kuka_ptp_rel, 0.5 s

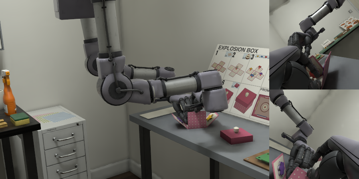R joints -5 3 98 79 -78 -84, 385 -55 82, 14 63 -77, 16 75 64, 0, tips 16 38 124, 21 58 125, 5 43 74, -11 40 66, -27 38 60. L joints -1 -5 81 74 -80 -97, 369 -7 20, 9 -64 -76, -10 76 -65, 0, tips 16 -38 123, 21 -58 126, 5 -43 75, -11 -40 66, -27 -38 60. Torso joints 622. Base. Camera -159 -1247 478, 25 94 -24, 96 -26 -5

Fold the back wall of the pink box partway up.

R: PTP_REL {A1 0.02, A2 -1.11, A3 1.20, A4 -1.33, A5 -0.41, A6 1.18}
R: GRIP(1.1)
R: SET_thumb({thumb_x -0.6, thumb_y -1.4, thumb_z -0.4})
L: PTP_REL {A1 -0.15, A2 -0.24, A3 0.66, A4 -0.33, A5 -0.13, A6 0.50}
L: GRIP(19.8)
L: SET_thumb({thumb_x -1.0, thumb_y 2.5, thumb_z 0.0})
